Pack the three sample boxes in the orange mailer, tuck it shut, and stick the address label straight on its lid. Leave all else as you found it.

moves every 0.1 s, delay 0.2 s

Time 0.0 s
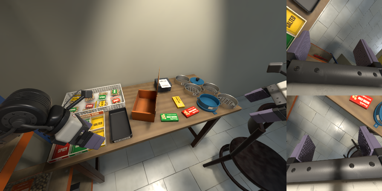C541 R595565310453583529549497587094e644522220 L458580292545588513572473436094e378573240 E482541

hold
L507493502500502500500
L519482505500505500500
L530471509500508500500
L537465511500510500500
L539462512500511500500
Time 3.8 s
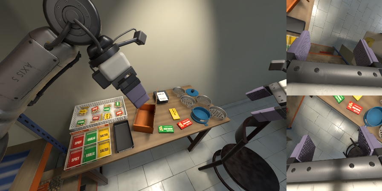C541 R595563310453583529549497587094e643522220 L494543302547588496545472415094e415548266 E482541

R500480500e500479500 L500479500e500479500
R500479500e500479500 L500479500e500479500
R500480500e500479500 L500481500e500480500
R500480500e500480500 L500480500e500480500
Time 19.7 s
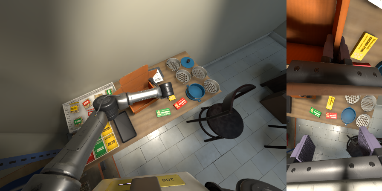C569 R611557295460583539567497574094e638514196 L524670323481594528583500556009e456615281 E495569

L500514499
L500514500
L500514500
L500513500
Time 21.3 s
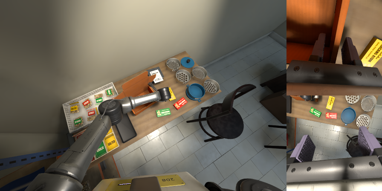C569 R611557295460583539567497574094e638514196 L524684323481594528583500555039e460620277 E495569

L500451501
L500454501
L500464500
L499480499
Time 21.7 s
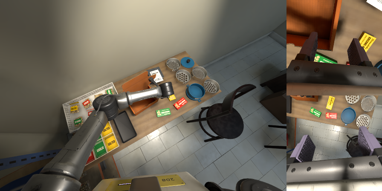C569 R611557295460583539567497574094e638514196 L524666323482594528583500555066e456614282 E495569

L500493500
L500500500
hold
L500500499500501500511
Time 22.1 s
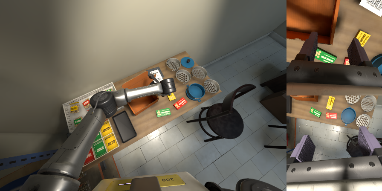C569 R611557295460583539567497574094e638514196 L524659323481594528583500555066e455610284 E495569

L501502497500505500500
L503504495500510500500
L505505492500515500500
L506506490500518500500
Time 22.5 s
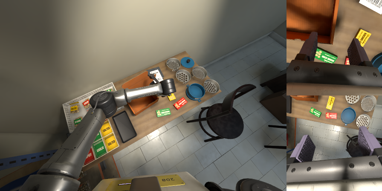C569 R611557295460583539567497574094e638514196 L524659322483594529586500551070e454611284 E495569

L506506490500519500500
L506506490500519500500
L506506490500519500500
L506506490500519500500
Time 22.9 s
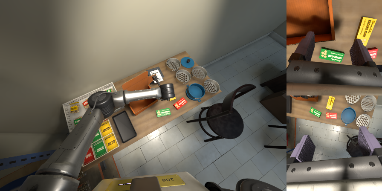C569 R611557295460583539567497574094e638514196 L526661319490594532596500528077e452611284 E495569

L506506490500519500500
L506506490500519500500
L506506490500519500500
L506506490500519499500
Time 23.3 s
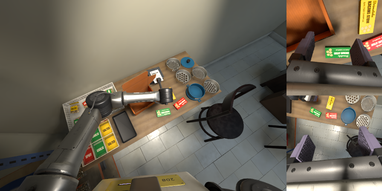C569 R611557295460583539567497574094e638514196 L529664314499594534600500501077e449611284 E495569

L506506490500519499500
L506506489500519500500
L506506489500519500500
L506506489500519500500
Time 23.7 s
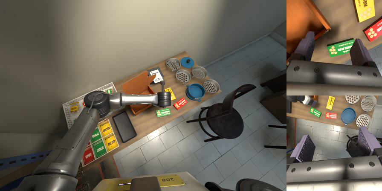C569 R611557295460583539567497574094e638514196 L531666310509594533596500474077e447611285 E495569

L505506489500519500500
L506506489500519500500
L506506489500519500500
L506506489500519500500
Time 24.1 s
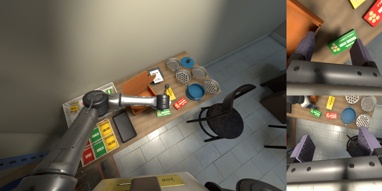C569 R611557295460583539567497574094e638514196 L534669306518594530586500449077e446610285 E495569

L505506489500519500500
L505506488500519500500
L506506488500519500500
L506506489500519500500
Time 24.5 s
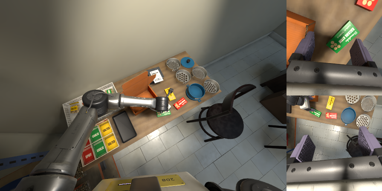C569 R611557295460583539567497574094e638514196 L536672301525594524568500427077e445610285 E495569

L506506489499519500500e503494503
L505505489499518500500
L505506489500519500500
L505506489500518500500
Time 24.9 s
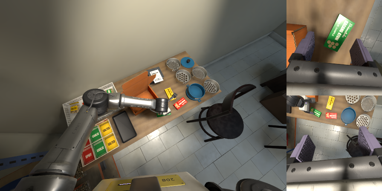C569 R611557295460583539567497574094e638514196 L538674296530594516546500411077e446608286 E495569

L505505490500516500500
L504504492500513500500
L502503495500508500500
hold
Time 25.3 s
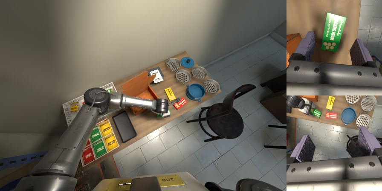C569 R611557295460583539567497574094e638514196 L541676292533594508523500403077e447607287 E495569

hold
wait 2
R499502501500500502500
R498506502500500506500
R496510504499500510500e508512504
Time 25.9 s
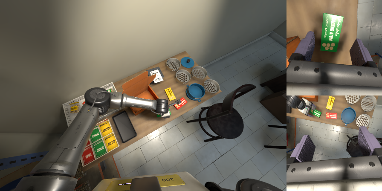C569 R611557295460583539567497574094e638514196 L541677291534594506519500402077e448607287 E495569

R493514505499501514500e510515506
R491517507499502517500e513520508
R489520509499502521500e516527511
R487523512498502524500e517532515 L500500500
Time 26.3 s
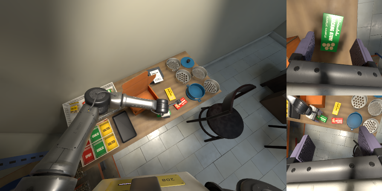C569 R609562297448576538567509574094e641518198 L541677291534594506519500402077e448607287 E495569

R484526514497503527500e517536518
R481528516495504529500e517540521
R479531519494505530500e516545524
R476533521493506531500
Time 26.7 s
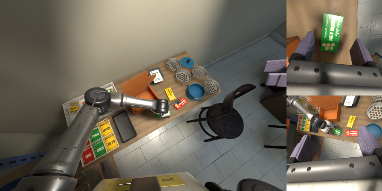C569 R603572302426555538562535570094e648531203 L541677291534594506519500402077e448607287 E495569

R479537531496510528500
R485543543501516520500
R488551552502521512500
R484560551499522505500
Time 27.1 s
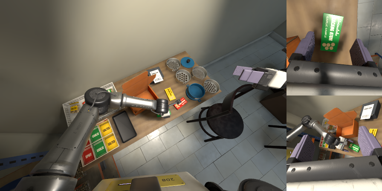C569 R594586313414524545549563561094e654550214 L541677291534594506519500402077e448607287 E495569

R478568547495520499500e493547543
R471574540492516494500e487542548
R465575532489513489500e483533550
R461577522486509484500
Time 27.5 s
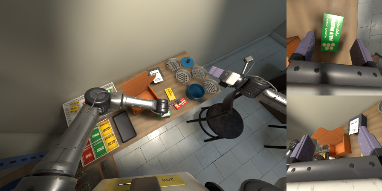C569 R586612333428521567560567543094e653571230 L541677291534594506519500402077e448607287 E495569

R460575511485504479500e477521548
R462571502485500476500e474516548
R466566494484497474500e472510546
R472556490486494474500
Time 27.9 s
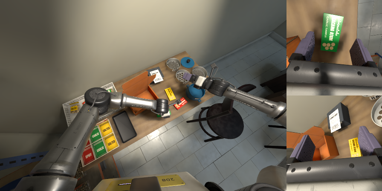C569 R570643341444549566578557524094e644583251 L541677291534594507519500402077e448607287 E495569

R479548487487492474500
R486541485488491475500
R492533485489492476500
R496524487490492479500
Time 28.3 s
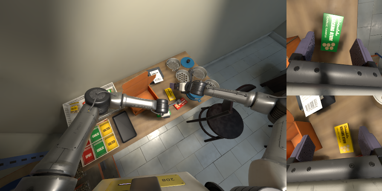C569 R559666336462578550592530524094e633586269 L541677291534594506519500402077e448607287 E495569

R499518489492492482500
R502513491494494486500
R503509493496496490500
R502505496497497494500
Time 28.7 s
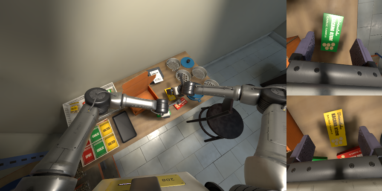C569 R558675331482592536594506532094e623585280 L541677291534594507519500402077e448607287 E495569

hold
R499500500500500499500
hold
R499500499500500500500
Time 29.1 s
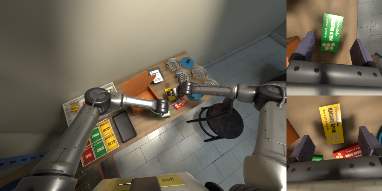C569 R559677330488594532594500535094e621584282 L541677291534594506519500402077e448607287 E495569

L500501500
L499511501
L498524502500499500500
L497532502
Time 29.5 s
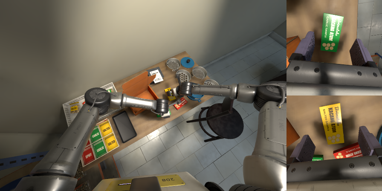C569 R559677330488594532594500535094e620584282 L541677291534594507519500402077e448607287 E495569

L498532502
L498529502
L499524501
L500515500
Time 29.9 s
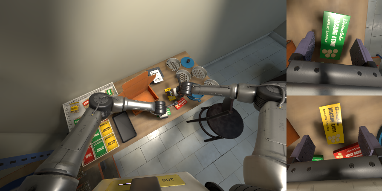C569 R559677330488594532594500535094e620584282 L540690292533594507520500402077e449613283 E495569

L500506500
hold
L500500500500499500497
hold
